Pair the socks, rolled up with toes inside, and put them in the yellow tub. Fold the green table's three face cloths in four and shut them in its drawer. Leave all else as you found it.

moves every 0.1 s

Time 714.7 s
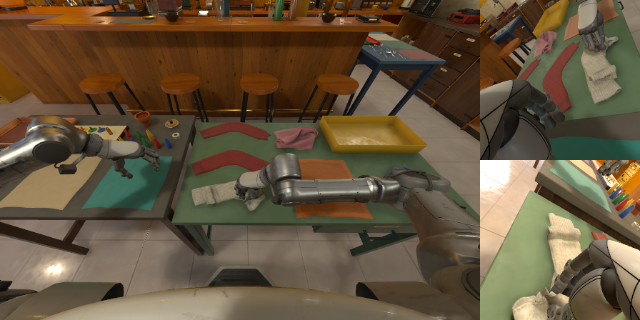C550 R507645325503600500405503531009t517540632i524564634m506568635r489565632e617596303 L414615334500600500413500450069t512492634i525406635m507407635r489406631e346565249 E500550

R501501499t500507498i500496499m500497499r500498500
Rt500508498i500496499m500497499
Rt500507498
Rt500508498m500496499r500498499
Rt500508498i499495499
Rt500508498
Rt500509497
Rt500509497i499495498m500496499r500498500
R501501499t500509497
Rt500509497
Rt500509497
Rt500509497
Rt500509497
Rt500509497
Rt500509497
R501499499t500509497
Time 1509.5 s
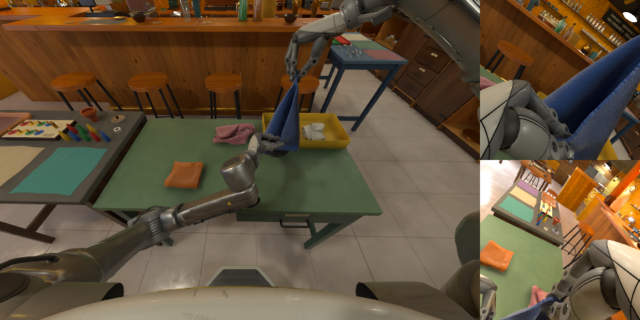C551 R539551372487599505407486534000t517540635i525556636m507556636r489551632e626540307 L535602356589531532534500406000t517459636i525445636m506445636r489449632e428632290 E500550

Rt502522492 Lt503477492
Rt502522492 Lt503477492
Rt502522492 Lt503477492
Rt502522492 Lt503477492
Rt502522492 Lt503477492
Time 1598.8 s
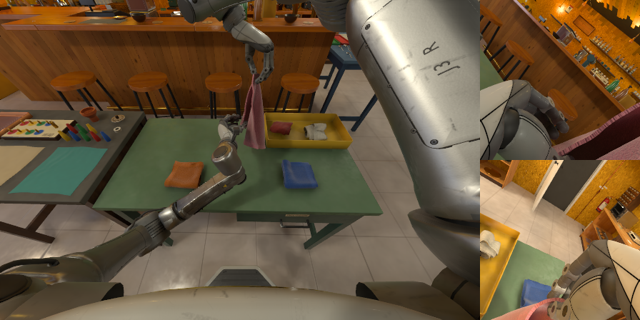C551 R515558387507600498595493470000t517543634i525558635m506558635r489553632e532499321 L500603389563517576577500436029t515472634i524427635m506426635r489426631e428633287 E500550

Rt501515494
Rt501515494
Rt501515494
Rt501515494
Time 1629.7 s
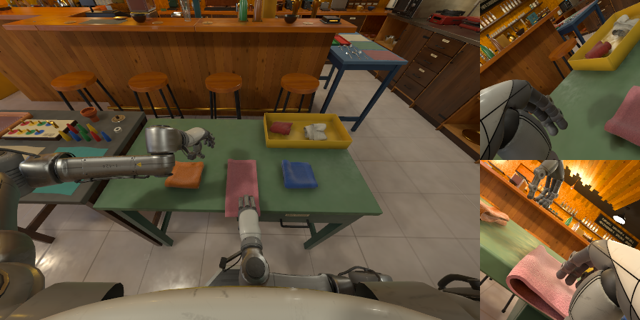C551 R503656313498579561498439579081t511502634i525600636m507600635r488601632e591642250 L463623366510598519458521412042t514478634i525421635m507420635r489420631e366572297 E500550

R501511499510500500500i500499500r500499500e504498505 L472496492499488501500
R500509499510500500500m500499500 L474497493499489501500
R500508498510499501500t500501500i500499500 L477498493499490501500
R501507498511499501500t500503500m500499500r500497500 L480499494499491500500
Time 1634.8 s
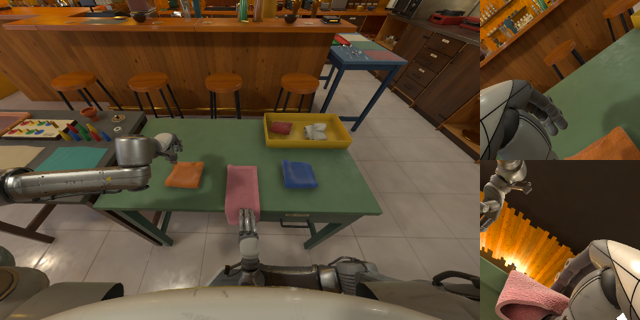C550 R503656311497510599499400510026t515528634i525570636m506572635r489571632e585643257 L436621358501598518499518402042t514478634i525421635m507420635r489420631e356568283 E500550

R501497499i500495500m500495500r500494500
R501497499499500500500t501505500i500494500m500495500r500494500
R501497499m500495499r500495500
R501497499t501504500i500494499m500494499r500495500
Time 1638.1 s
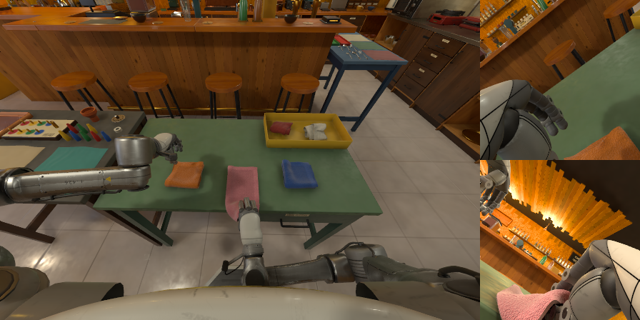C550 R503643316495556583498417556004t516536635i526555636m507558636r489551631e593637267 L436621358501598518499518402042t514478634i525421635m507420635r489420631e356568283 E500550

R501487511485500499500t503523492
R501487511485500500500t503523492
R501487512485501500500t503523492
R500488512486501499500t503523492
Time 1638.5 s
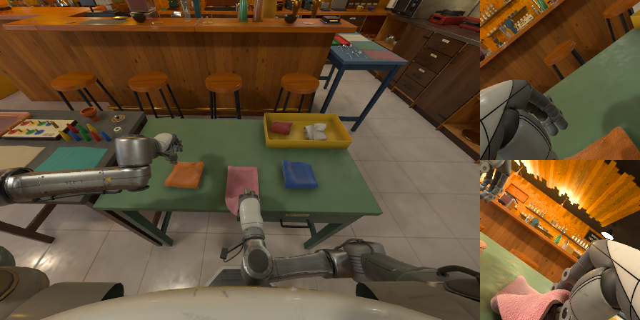C550 R503639321496573568497432573004t516536635i525555636m507558636r489551631e591637269 L436622358501598518499518402042t514478634i525421635m507420635r489420631e356568283 E500550

R500488512486501499500t503523492e488500512
R501489513485501500500t503523492e487499514
R501491513485501500500t503523492
R500493512485501499500t503523492
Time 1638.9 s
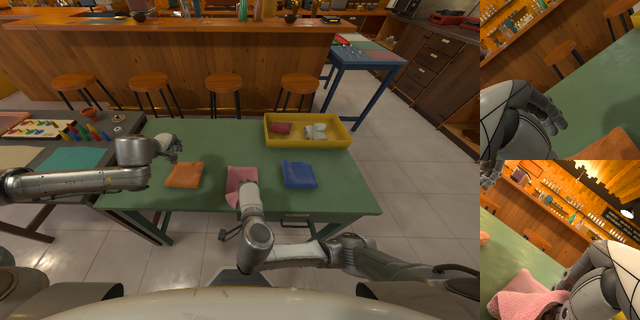C551 R503635325498586551498449586004t516536635i525555636m507558636r489551631e586637273 L436621358501598518499518402042t514478634i525421635m507420635r489420631e356568283 E500550

R501494512485501499500t503524492
R501494512485501500500t503524492
R501495512485501500500t503524492e485497515
R500496511485501500500t503524492e485496516
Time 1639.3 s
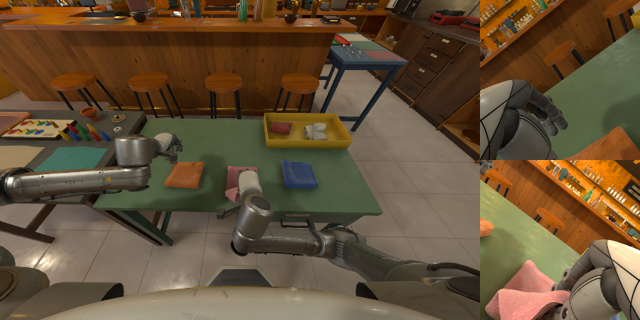C551 R503634330499595531498469595004t516535636i525554636m507557635r489551631e580637278 L436621358501598518499518402042t514478634i525421635m507420635r489420631e356568283 E500550

R501496512485501499500t503524492
R501497512485500499500t503524492
R501498512485500500500t503524492
R501500512485501500500t503524492
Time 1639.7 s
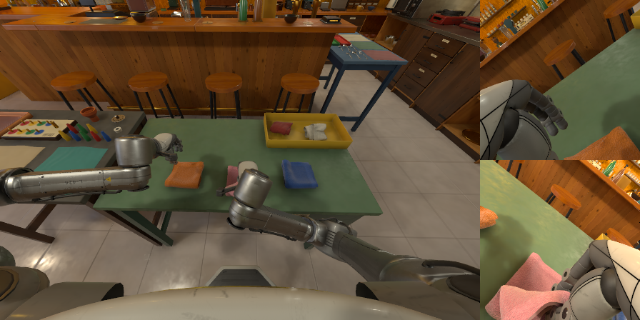C551 R503633334500600509498491600004t516535636i525554636m506557635r489551631e573635283 L436622358501598518499518402042t514478634i525421635m507420635r489420631e357568283 E500550

R499501512486500501500t503524492e498486525
R499503512486500500500t503524492e530457556
R502505513485501499500t503524492e536450557
R505506514484502499500t503524492e521462538
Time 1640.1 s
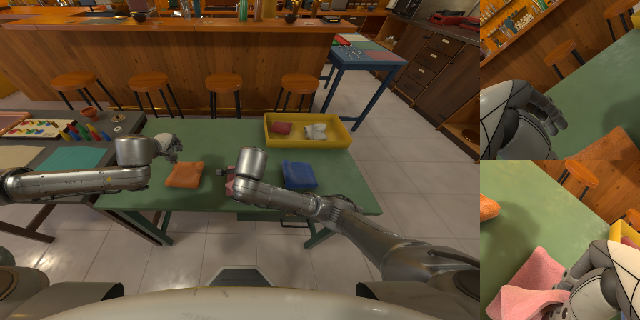C551 R503635339500599488499512599004t516535636i525554636m506557635r489551631e579623300 L436621358501598518499518402042t514478634i525421635m507420635r489420631e357568283 E500550

R502506512484501501500t503524492e508477522
R501505512485501501500t503524492e504481519
R501505513485501500500t503524492e499486514
R502506513485501500500t503524492e495490511
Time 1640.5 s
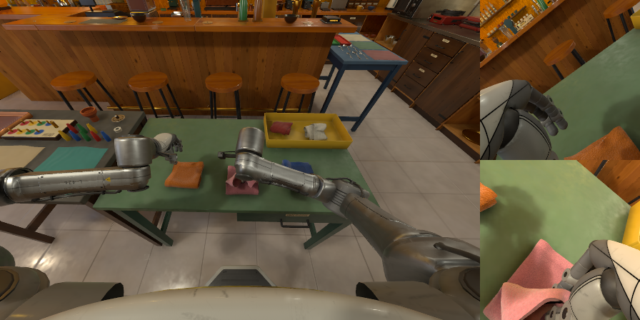C551 R503638343500594466501534594004t516535636i525554636m506556635r489551631e581615308 L436621358501598518499518402042t514478634i525421635m507420635r489420631e356568282 E500550

R501506513485501501500t503524492e497487513
R501506512485501501500t503524492e500482516
R501506513485501501500t503524492e500477518
R501508514486501501500t503525492e499477517
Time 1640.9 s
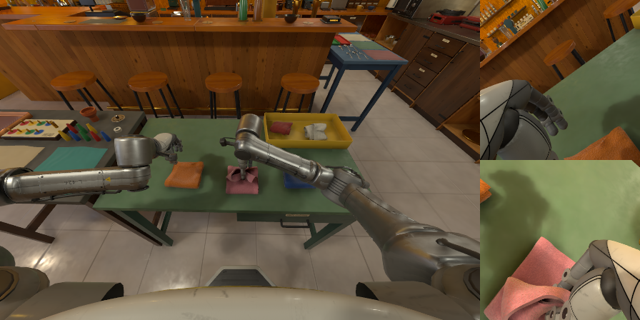C551 R503640348499584446501554584004t516535636i525553636m506556634r489551631e580608314 L436621358501598518499518402042t514478634i525421635m507420635r489420631e356568282 E500550

R502510513488501500500t503525492e499479516
R502510512491501500500t503525492e498481514
R501509510493501501500t503525492e498485511
R501507508496500501500t503525492e497489507
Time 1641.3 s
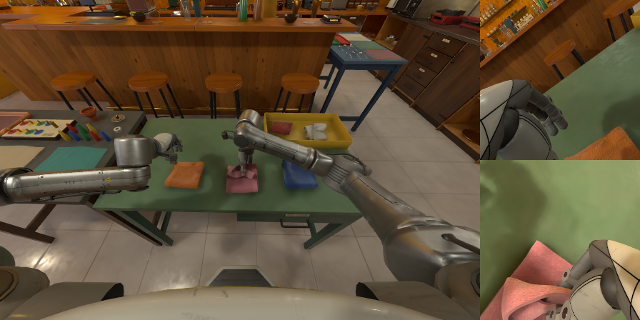C551 R503644353498575434502566575004t516535636i525553635m506556634r489551631e579600319 L436621358501598518499518402042t514478634i525421635m507420635r489420631e356568282 E500550

Rt503525492e498495504
R501500500500500500500t503525492
Rt503525492
Rt503525492
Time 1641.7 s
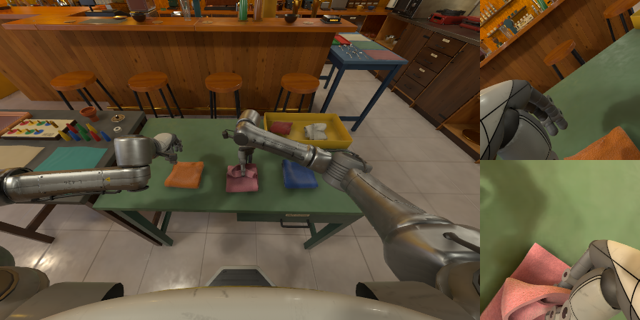C551 R503645354498574433502567574004t516535636i525553635m506556634r489551631e579599320 L436621358501598518499518402042t514478634i525421635m507420635r489420631e356568282 E500550

Rt503525492
R502500499501500500500t503525492
R503500500502499500500t503525492
R503500500505499500500t503523493i498491497m500496499r499501500
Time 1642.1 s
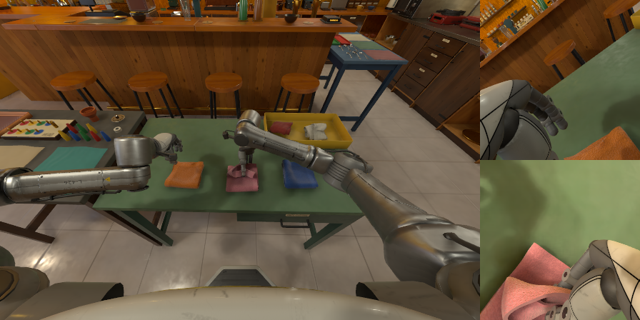C551 R503646354499575434502566575004t516535636i525553635m506556635r489551631e580599320 L436621358501598518499518402042t514478634i525421635m507420635r489420631e356568282 E500550

R502500501508500500500t502517495i499496498m500498499r499503500
R501501501511500500500t501508498i499505500m500503501r500509500
R500501501513500500500t501506498i500509501m500505500r500509501
R500499501514500500500t502509498i500509500m500503500r500506500
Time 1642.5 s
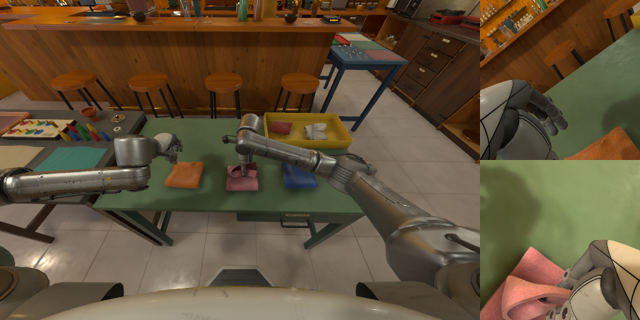C551 R503647356499585447502553585007t516535636i525557636m507561635r489560632e582600318 L436621358501598518499518402042t514478634i525421635m507420635r489420631e356568282 E500550

R500498501514500500500i501511500m500502500
R501498500514500500500t501507498i501510498m500501500r500502500
R501497500514500500500i500507497m500501499
R500496500514500500500t500501498i500504497m500502499r500503500
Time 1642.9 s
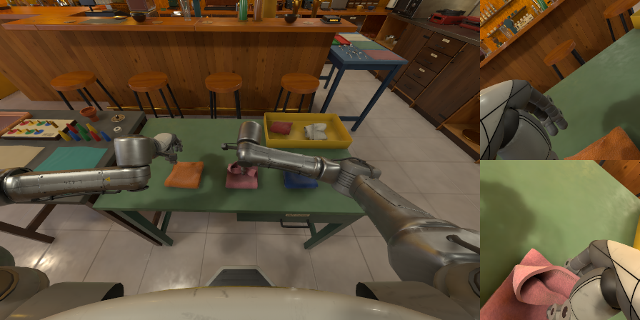C551 R503646357499594466502534594009t517541634i525569634m507564636r488562631e586602316 L436621358501598518499518402042t514478634i525421635m507420635r489420631e356568282 E500550

R500496500514500500500t500499499i499499500m499502499r500503500
R500497500514500500500t499495499i500499501m499505499r500506500
R501498500513500500500t499494500i500499502m499505500
R501499500511500500500t499491501i500503501m500506501r500506500
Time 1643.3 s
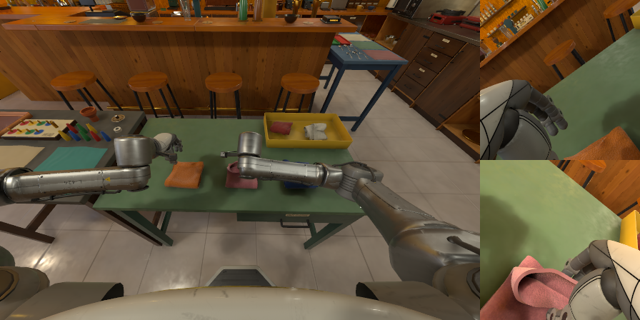C551 R503645358499599484502516599017t516535633i525569635m506569635r488568631e588604314 L436621358501598518499518402042t514478634i525421635m507420635r489420631e356568282 E500550

R500499501508500500500m501503501r500504500
R500499502506500500500t499494501i500504500m501503500r500505500
R500499502505500500500
R501499502504500500500t500497500i500502500m500502500r500503500e501498501
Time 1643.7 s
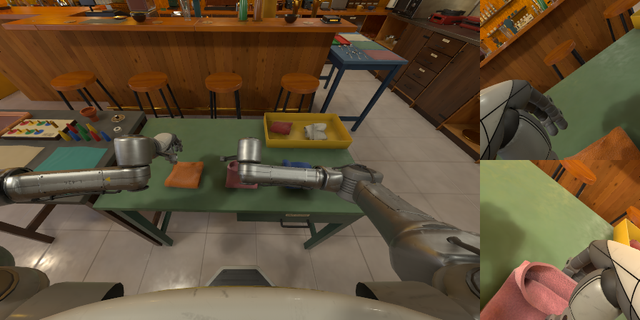C551 R503645360499600493502507600028t515529634i525573636m507573635r488574631e588605313 L436621358501598518499518402042t514478634i525421635m507420635r489420631e356568282 E500550

R501498501504500500500e501497501
R501498501505500500500t500497500i500502500m500503500r500502500
R500499501505500500500t500499500m500502500
R500499502505500500500t500497500i500503500m500503500r500503500
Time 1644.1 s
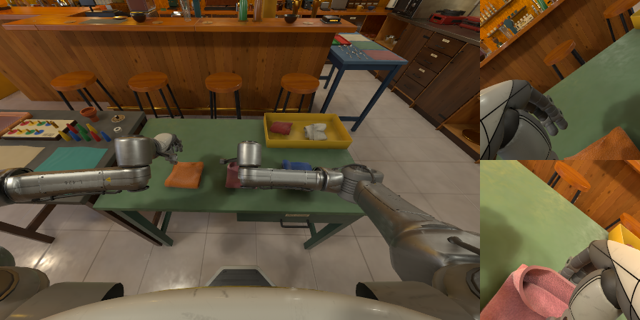C551 R503645361500600499502501600033t515526634i525575636m507575635r488576631e589604313 L436622358501598518499518402042t514478634i525421635m507420635r489420631e356568282 E500550

R500499502505500500500t500499500r500502500
R501499502505500500500t500497500i500503500m500503500r500503500
R501499502504500500500t500499500r500501500
R501499502504500500500t499497500i500503500m500503500r500503500
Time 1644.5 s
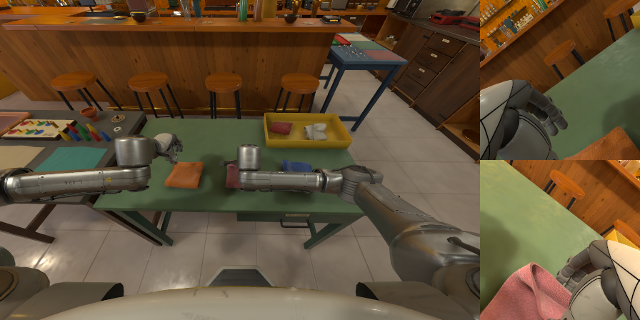C551 R503645363500600506502494600038t514524634i525578636m507579635r488579632e589605313 L436622358501598518499518402042t514478634i525421635m507420635r489420631e356568282 E500550

R500500501504500500500t500499500i500501500m500501500r500501500
R500500500503500500500t499497500i500502500m500502500r500503500
R500499500502500500500t499494500i500505500m500505500r500505500
Rt499491500i500508500m500508500r500509500
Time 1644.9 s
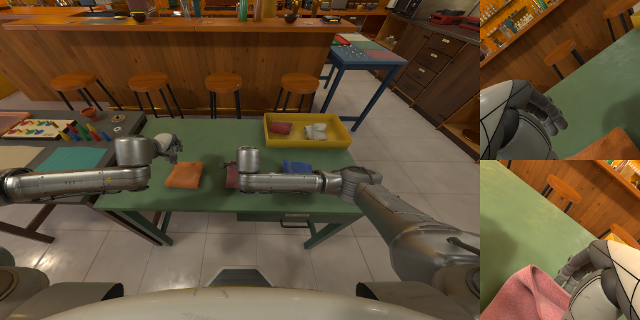C551 R502645363500600510502490600047t513519634i525583636m507583635r488583632e589606312 L436622358501598518499518402042t514478634i525421635m507420635r489420631e356568282 E500550

R501499500501500500500t498489500i500510500m500510500r500510500
Rt498490500i500509500m500509500r500509500
Rt499494500
hold
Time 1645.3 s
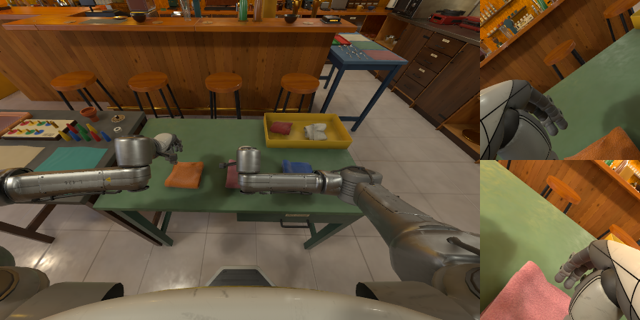C551 R502645363500599510502490599068t512509634i525593636m507593635r488594632e589606312 L436622358501598518499518402042t514478634i525421635m507420635r489420631e356568282 E500550

hold
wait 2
R501494499
R501488498
R501482499
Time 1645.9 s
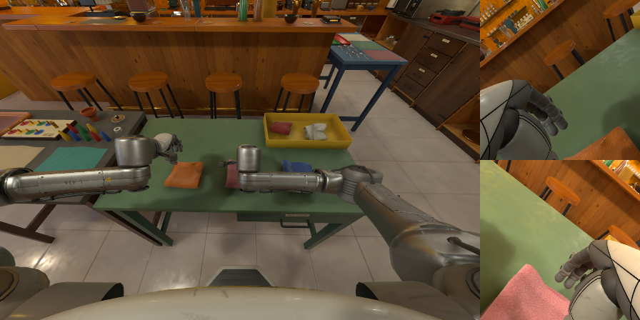C551 R502642363500599510502490599068t512509634i525593636m507593635r488594632e589605313 L436622358501598518499518402042t514478634i525421635m507420635r489420631e356568282 E500550

R501478499t500502500i500499500m500498500r500499500e500490507
R503476499502500500500t500503500m500499500r500498500e503489507
R508478498505500500500t500508500i499496500m500498500r500495500e507491504
R515481497506500500500t500502500i500498500m500497500r500498500
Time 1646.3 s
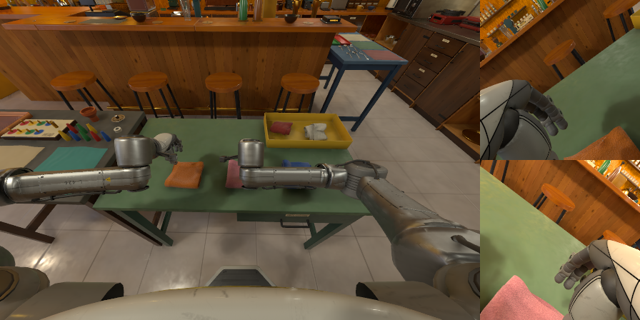C551 R504633363500599515502485599061t512514634i525590636m507592635r488590632e590601315 L436621358501598518499518402042t514478634i525421635m507420635r489420631e356568282 E500550

R522482496507499500500t500503500i500496500m500495500r500496500
R528484496507499500500t500502500i500495500m500495500r500496500
R531487495507499500500t500503500i500498500m500500499r500495500
R532489496507500500500t500499500i500499500m500499500r500499500e531492487
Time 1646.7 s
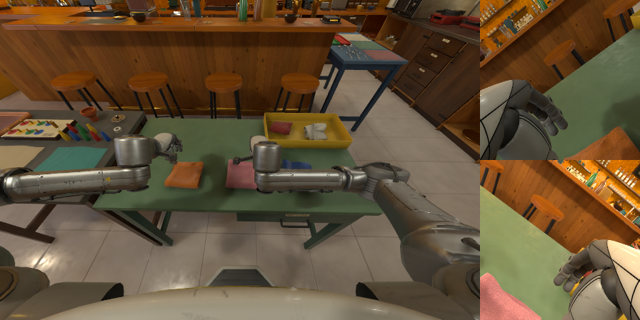C551 R515627362500597525501475597055t513516634i525587636m507588635r488586632e601599311 L436621358501598518499518402042t514478634i525421635m507420635r489420631e356568282 E500550

R531490496507500500500t500502500i500497500m500496500r500497500e531491486
R530491495507500500500t501504500i500495500r500496500e530492484
R531491494507500500500i500495500m500495500r500495500
R532492494507500500500t501504500i500496500m500496500
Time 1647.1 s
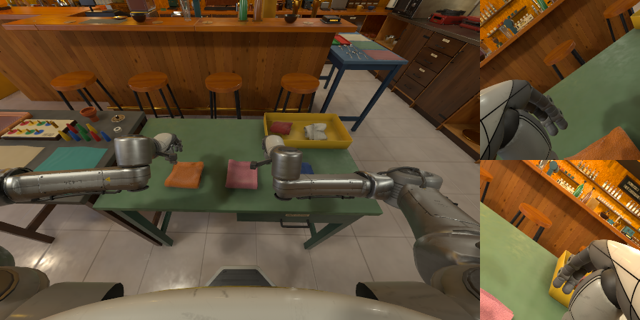C551 R528623361499594534501466594047t513519634i525582636m507582635r488582632e613596304 L436621358501598518499518402042t514478634i525421635m507420635r489420631e356568282 E500550

R532493495507500500500t500504499i500497499m500498499r500497500
R529495495506500499500t500501500i500498500m500499500e527490480
R525496495505500499500t500502500i500498500m500498500
R520497496504500500500t500503500i500498500m500499500
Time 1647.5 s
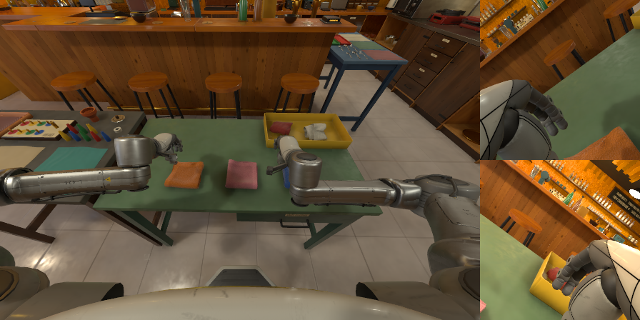C551 R539621360500591542500458591041t514522634i525579635m507580635r488580632e624593296 L436621358501598518499518402042t514478634i525421635m507420635r489420631e356568282 E500550

R515498497503500500500t500501500i500499500m500499500
R508499497m500499500
hold
hold
hold
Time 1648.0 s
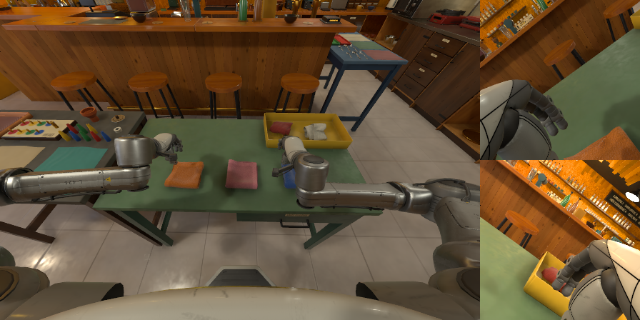C551 R542621359500590544500456590040t514523634i525578635m507579635r488579632e628592292 L436621358501598518499518402042t514478634i525421635m507420635r489420631e356568282 E500550

B496500500
B485500500
B470500499
B455501498
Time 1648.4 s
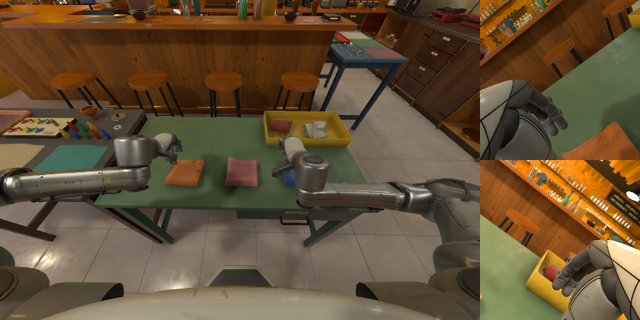C551 R542621358500590543500457590040t514523634i525578635m507579635r488579632e628591290 L436622357501598518499518402042t514478634i525421635m507420635r489420631e356568280 E500550

B445501498
B440501498
B443501499
B450501499
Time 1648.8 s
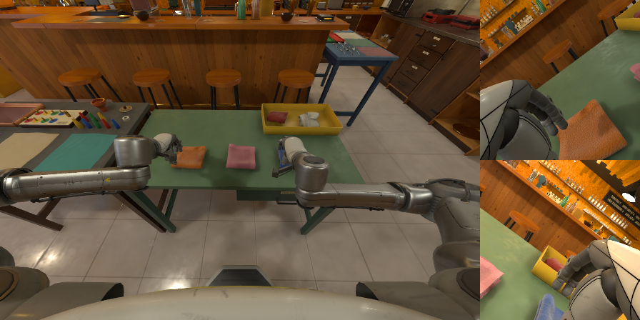C550 R542620359500590544500456590040t514523634i525578635m507579635r488579632e628592293 L436621358501598518499519402042t514478634i525421635m507420635r489420631e356568283 E500550

B463500499
B478500499
hold
hold
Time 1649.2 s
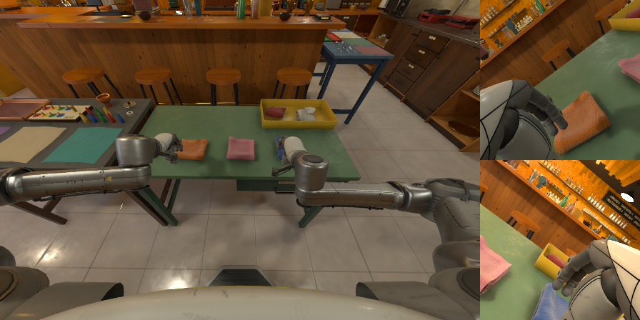C550 R542621360500590544500456590040t514523634i525578635m507578635r488579632e628592294 L436621359501598518499518402042t514478634i525421635m507420635r489420631e356568284 E500550

hold
hold
hold
hold
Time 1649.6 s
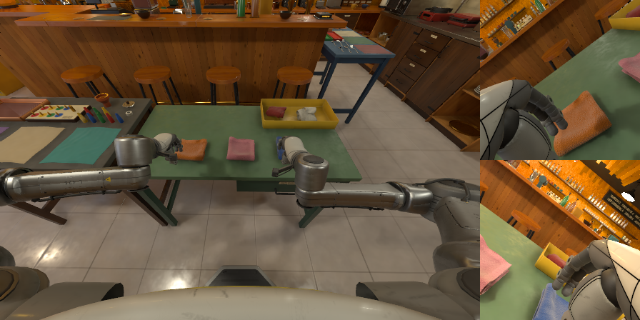C551 R542621359500590544500456590040t514523634i525578635m507579635r488579632e628592292 L436621358501598518499518402042t514478634i525421635m507420635r489420631e356568282 E500550

hold
hold
hold
hold
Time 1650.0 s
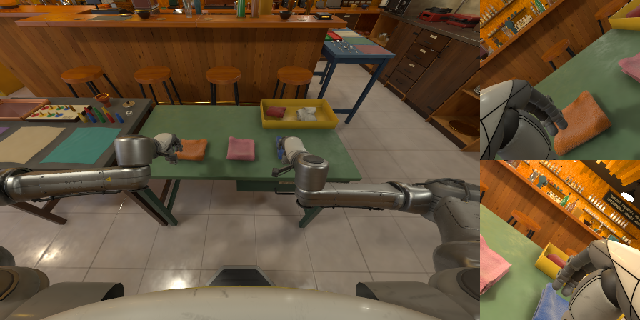C551 R542621359500590543500457590040t514523634i525578635m507579635r488579632e628592292 L436622358501598518499518402042t514478634i525421635m507420635r489420631e356568282 E500550

R502499493501500500500
R504501488502500500500
R506503482504500500500
R507504477505500500500r500499500
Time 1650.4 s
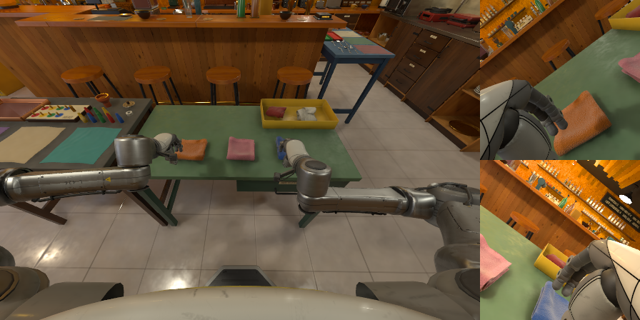C551 R543621355500589546500454589040t514523634i525578635m507579635r488579632e630593289 L436621358501598518499518402042t514478634i525421635m507420635r489420631e356568282 E500550

R508507472506500500500t500501500e510509478
R509511470507500500500e511509474
R510513471508499500500e510509472
R510515473508499500500t500501500i500499500m500499500e509509471
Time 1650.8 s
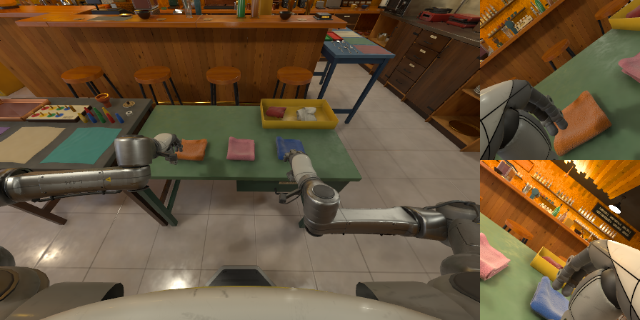C551 R547625344500584555500445584039t514523634i525578635m507578635r488579632e634597278 L436622358501598518499518402042t514478634i525421635m507420635r489420631e356568283 E500550

R509517476508500500500t500504499i500497499e508509473
R509518478509500500500t500501500i500499500e506509474
R509522478510500500500e505509474
R509526479511500500500i500501500m500501500r500499500e503510475
